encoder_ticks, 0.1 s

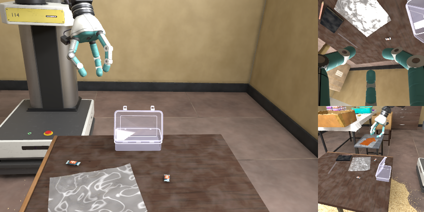R joints -27 144 149 1 -60 -91, 811 391 304, 44 23 -87, -46 89 1, 50, tips 0 -38 147, 26 15 147, -26 15 147. Torso joints 538. Camera 1548 472 529, -90 12 -41, 11 99 5
1740,144,149,2055,1363,1018,50,0,-38,147,26,15,147,-26,15,147,538

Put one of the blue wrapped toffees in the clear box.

1740,144,149,2054,1363,1019,43,0,-35,146,23,13,146,-23,13,146,538
